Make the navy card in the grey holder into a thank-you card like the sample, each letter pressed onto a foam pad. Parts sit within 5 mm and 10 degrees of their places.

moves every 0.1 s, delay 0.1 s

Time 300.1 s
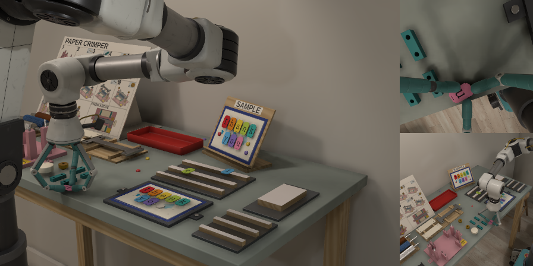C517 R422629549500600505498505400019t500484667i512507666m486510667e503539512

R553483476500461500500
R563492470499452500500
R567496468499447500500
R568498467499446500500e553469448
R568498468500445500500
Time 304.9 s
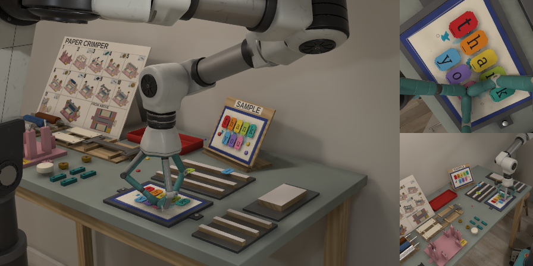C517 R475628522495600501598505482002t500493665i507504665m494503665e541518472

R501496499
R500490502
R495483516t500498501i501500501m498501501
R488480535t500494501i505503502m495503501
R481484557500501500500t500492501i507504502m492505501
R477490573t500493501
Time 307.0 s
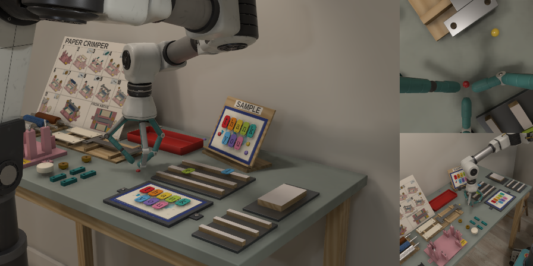C517 R458626581495600501598505478019t500483667i514508667m486508667e510523512

R499512500
R499509499
hold
hold
Rt500502500i498499500m502499500
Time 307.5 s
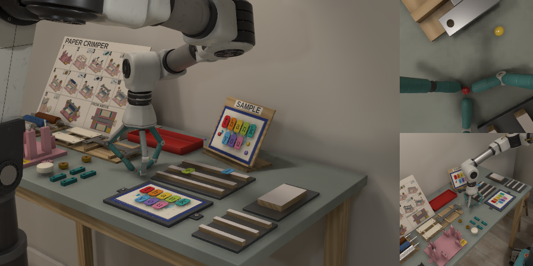C517 R458631581495600501597505478019t500484667i514508667m486508667e509526512

Rt500504501i496498501m504498501
Rt500504501
Rt500504501i496498501m504498501
Rt500505500i496497500m504497500
Rt500505500i496497500m504497500
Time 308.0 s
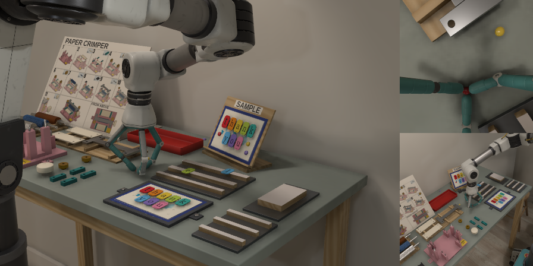C517 R457631581495600501597505478009t500489667i509505668m491506668e509526512

Rt500501500i499499500m501499500
Rt500503498i495497497m505497497
Rt500503497i495497496m505497496
hold
Rm505498497
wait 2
R499496500
R499491498500499499500
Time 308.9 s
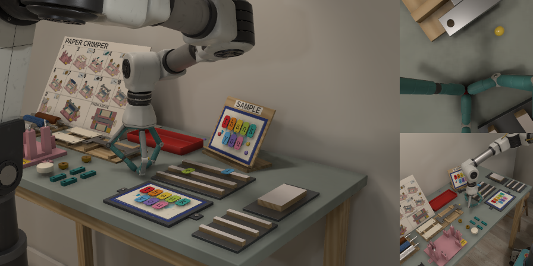C517 R458631581495600501597505478006t500491666i508504667m492505667e509526512

R499482489500494500500
R499474478500487500500
R500476461500473500500t500504499i494497497m507497497
R501483447500459500500
R501492438500449500500t500505498i492497496m508496496
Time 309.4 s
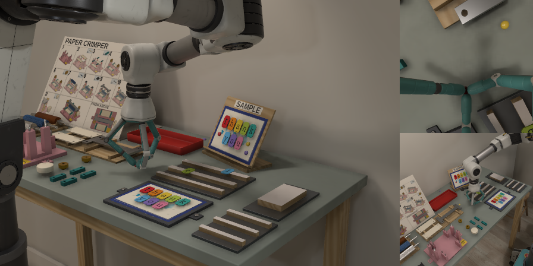C517 R458624575495600501599505491005t500491666i508504667m492505667e514522509

R500496435499445500500t500505496i491496495m509496494
R500499435499444500500
R500501437499447499500t500507496i490495494m511495493e521490478
R499505444499456500500e517493481
R499507455499467500500t500508496i488494493m512494493
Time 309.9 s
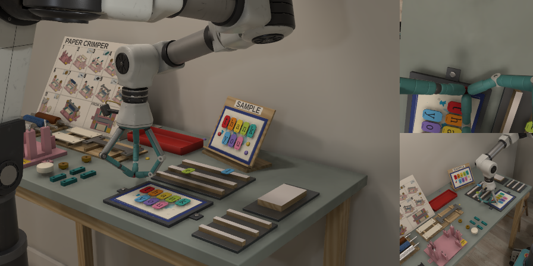C517 R459623549496600498579504561005t500491666i508505667m492505667e526518499

R499507471499480500500t500508495m513494492
R499504485t500509495i487493492m514493492
hold
Rt500510494i485493491m515492490
hold
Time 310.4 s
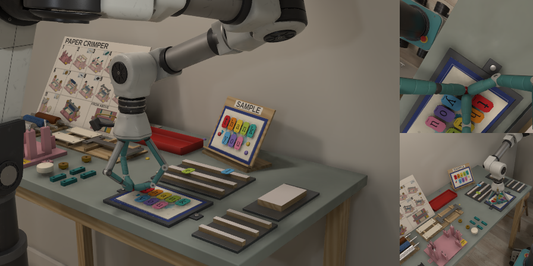C517 R459625537497600497557504582005t500491666i508505667m492505667e529516495

Rt500511493i484492490m517492489
R499501500
R499504500t500512493i483491489m517491488
R499507500
R499507500
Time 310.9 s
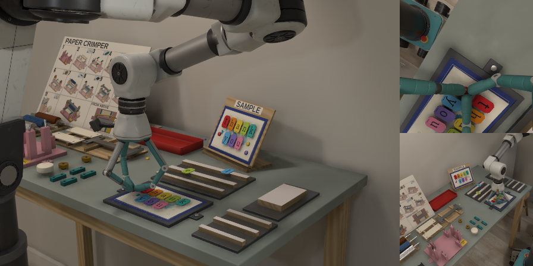C517 R459626537497600496557505582005t500492666i508505667m492505667e529517495

R499506500
R499505500
R499504499
R499503499
hold
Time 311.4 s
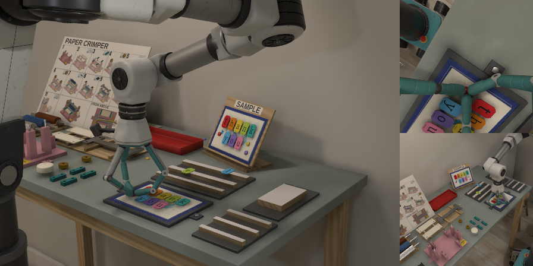C517 R459628537497600496557505582005t500492666i508505667m492505667e528519495

hold
R499500500t500506497i491496495m510495495
R499499499t500500501i499500500m501500500
R499498499t500499500i501500500m499500500
Rt500498500i501501500m499501500
Rt500497500i502501500m498501500
R499499500i503502500m498501500
Rt500498500m498501500
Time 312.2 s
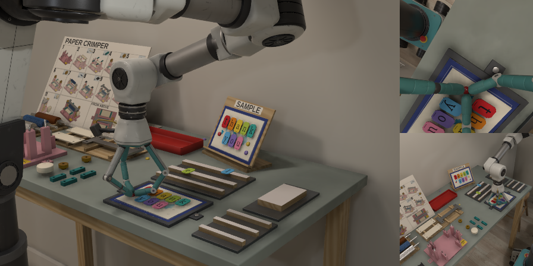C517 R459628537497600496557505582008t500489666i509505667m491506667e528518495

hold
R499497500t500499501
R499493500t500499501
R499487507500501500500t500494501i505503501m495503501
R500482521500504500500t500493500i506503500m494503500
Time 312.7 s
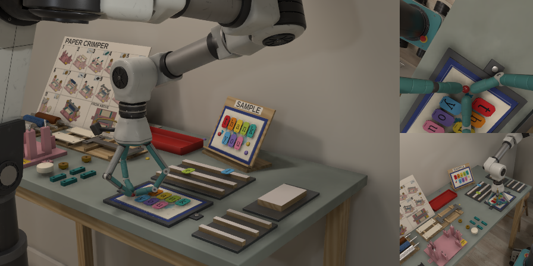C517 R459627537497600496557505582014t500487667i511507667m489507667e528518495

R501482540500508500500i505502500m495503500
R502487559500513500500
R503492571500516500500
R503496578500518500500
R503498580500519500500
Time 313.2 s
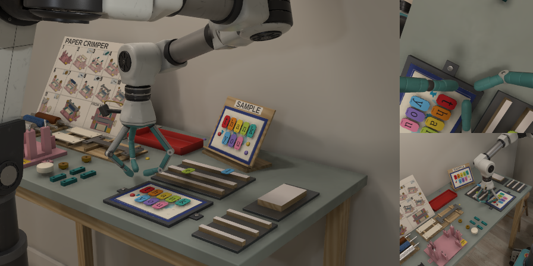C517 R461622557497600496569505572027t500480667i517510667m483510667e524517501

R504499580500519499500
R504499579501519499500
R504500578501518499500
R503501571502516499500
R503503560502514499500
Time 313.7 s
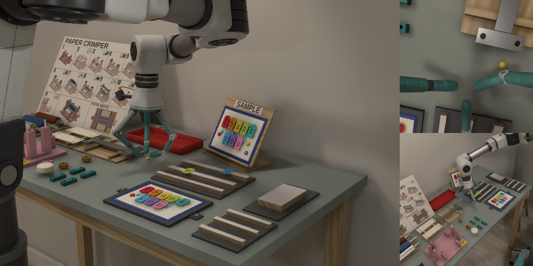C517 R462622590496600496585506552027t500480667i517510667m483510667e506521516

R501504542502510500500
R501502524
hold
hold
hold
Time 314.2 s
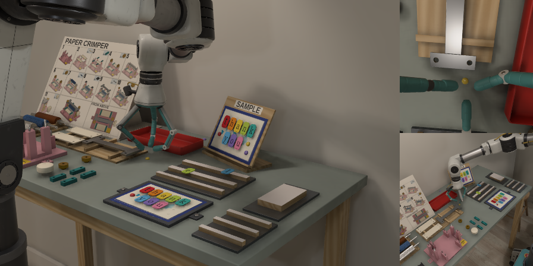C517 R463623604495600498590505542027t500480667i517510667m483510667e491525523

R499499499500500499500
hold
hold
R499507499
R499515499
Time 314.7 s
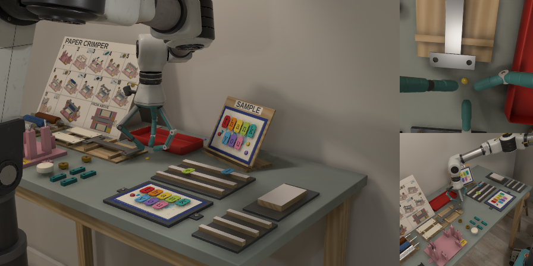C517 R463623604496600498591505542027t500480667i517510667m483510667e491525523

R499519499
R499517499
R499512499
R499508499
R499504499
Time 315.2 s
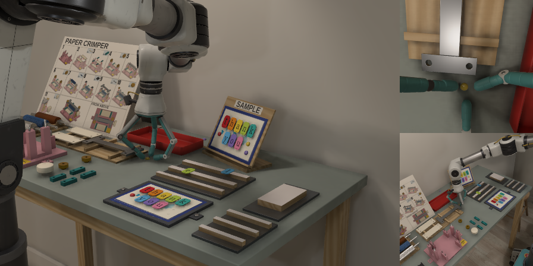C517 R463630604496600498590505542027t500480667i517510667m483510667e488529523

hold
hold
Rt500505500i496498500m504498500
hold
Ri496498501m504498501
Rt500504501i496498501m504498501
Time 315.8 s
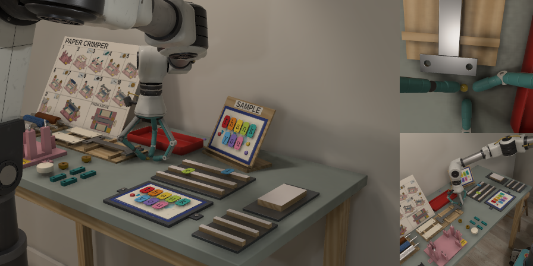C517 R463631604496600498590505542020t500484667i514508667m486509667e488529523

Rt500504501i496498501m504497501
Rt500505500i496498500m504497500
Rt500505500i496497500m504497500
Rt500500501i500499500m504498500
Rt500499500m504498500
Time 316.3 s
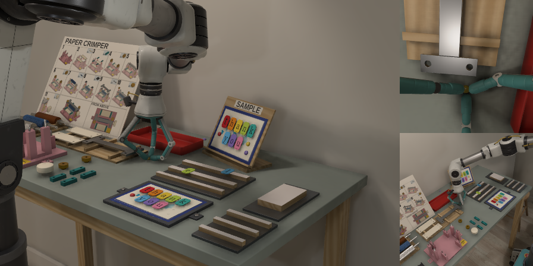C517 R463631604496600498590505542007t500490667i509506667m492505667e488529523

Rm504498500
Rt500505497i494497497m504498497
hold
Rt500505498
hold
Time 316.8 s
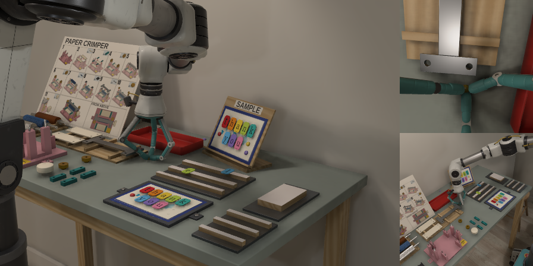C517 R463631604496600498590505542006t500490667i510505667m494503667e488529523

Rt500505498i493496497m505497497
Ri492496496m506496497
Rt500506497i491495495m507496496
hold
Rt500507496i490494494m508495495
hold
Rt500509495i488494493m510494494
R499496500
R500491497500501500500t500510495i487493493m511493493
R502481486500505500500t500510494i486492491m512493492
R506473470500511500500
R511475448500521500500t500511493i485491490m513492491
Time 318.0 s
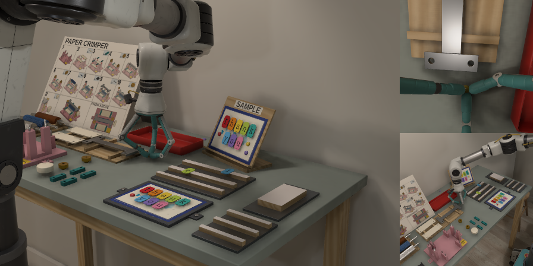C517 R463628602496600498592504540005t500491666i509506667m494504667e490528523

R515483430500530500500e572477458
R517492417500536500500t500512493i483490489m515491490
R517496413499538501500
R517498411499539501500t500513492i482490488m516490489
R517499411499539501500
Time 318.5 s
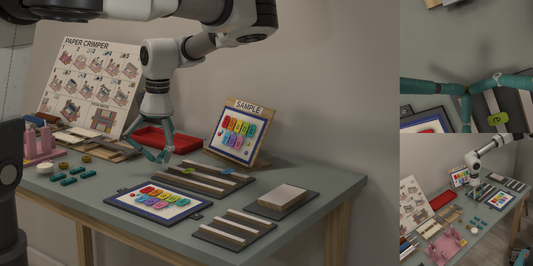C517 R471622573496600501600504498005t500491666i509506667m494504667e518519506

R517499412499539501500
R517499413499538501500
R517500413499538500500
R516501417499537500500e531495434
R514504427499533500500e524498440
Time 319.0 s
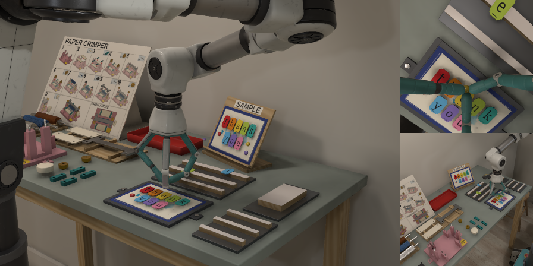C517 R479623538496600504584505446005t500491666i509506667m494504667e538515480

R511507442499527500500e517500451
R506507463499518500500
hold
R499501494499503500500
hold
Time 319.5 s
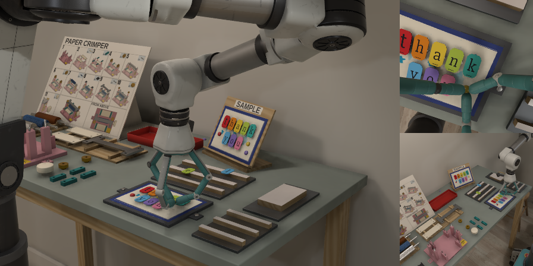C517 R483625519497600504564505424005t500491666i509506667m494504667e545515463

hold
hold
R499502499
R499506498
R499508498
R499507499
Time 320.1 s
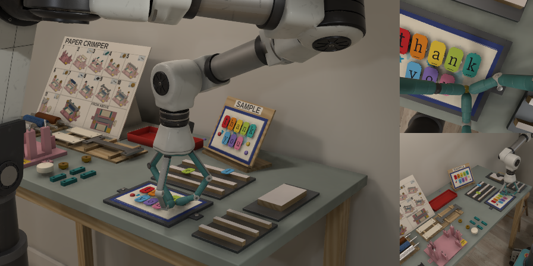C517 R483626519497600504564505424005t500491666i509506667m494504667e545516463

R499505499
R498504500
R498504500
hold
R499501500
